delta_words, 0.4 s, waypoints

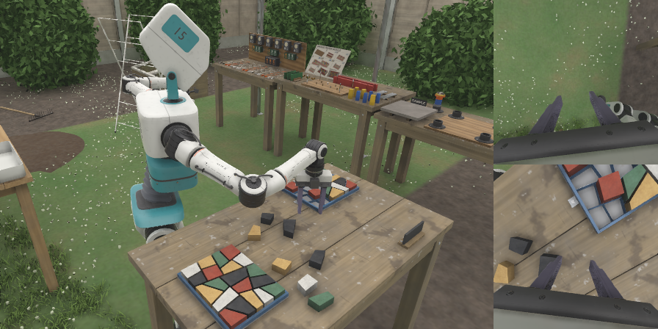R 254 804 1154, 1 100 0, 100 -1 -2, 69. L -349 803 2012, 0 100 0, 75 0 -66, 68. Base. Camera 873, 1 47 88, 100 -1 0

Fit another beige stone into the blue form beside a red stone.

R left 69 near 135 cw 17 close 1 L right 0 B500500500
